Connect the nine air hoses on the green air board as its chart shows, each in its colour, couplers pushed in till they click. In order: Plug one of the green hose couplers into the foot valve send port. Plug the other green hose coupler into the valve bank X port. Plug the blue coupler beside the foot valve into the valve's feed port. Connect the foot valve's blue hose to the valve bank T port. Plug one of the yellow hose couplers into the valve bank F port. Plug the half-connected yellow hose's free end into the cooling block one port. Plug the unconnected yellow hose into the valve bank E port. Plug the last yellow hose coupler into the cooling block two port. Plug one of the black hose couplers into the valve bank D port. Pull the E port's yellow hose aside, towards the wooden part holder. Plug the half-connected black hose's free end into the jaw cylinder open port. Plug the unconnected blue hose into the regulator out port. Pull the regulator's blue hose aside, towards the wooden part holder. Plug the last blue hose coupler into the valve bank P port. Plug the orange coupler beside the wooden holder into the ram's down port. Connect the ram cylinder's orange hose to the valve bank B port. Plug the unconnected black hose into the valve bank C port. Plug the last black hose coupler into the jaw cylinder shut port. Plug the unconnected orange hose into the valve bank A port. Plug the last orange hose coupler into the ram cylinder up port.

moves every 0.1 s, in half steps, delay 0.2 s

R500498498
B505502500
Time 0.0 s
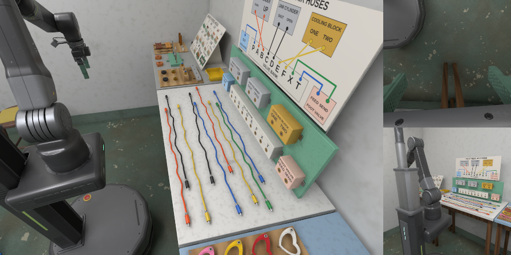C543 R365615483500600500466500594110e370501409

R502500498 B517506500
B531511500
B539514500
B538514500
B527510500
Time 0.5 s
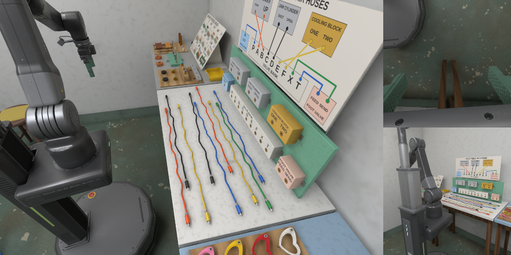C543 R375615491500600500466500594110e379501417

hold
R495496493
hold
hold
hold
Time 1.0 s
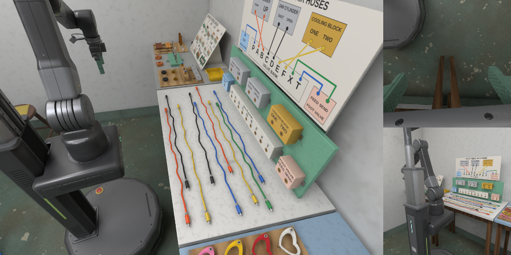C543 R380615495500600500466500594110e385501421

hold
hold
hold
R500504498
R500518498e500518502
R502536498e500536502
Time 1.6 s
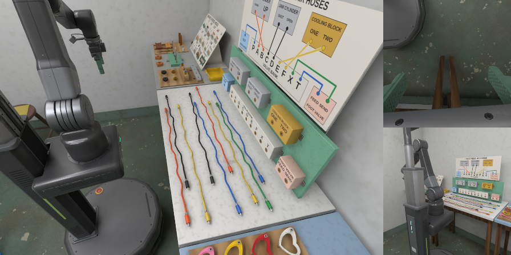C543 R380615495500600500466500594110e385501421

R502548498e499546504
R502548498e499544506
R500542498e500542502
R500534498e500540498
R500522500e501534492
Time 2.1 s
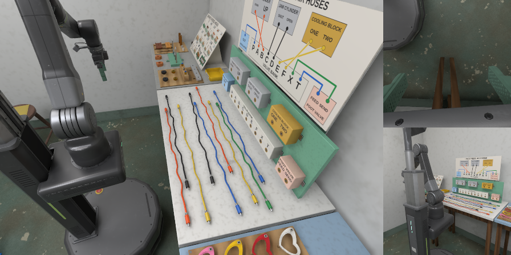C543 R380627495500600500466500594110e385512422

hold
hold
R502498498
hold
hold
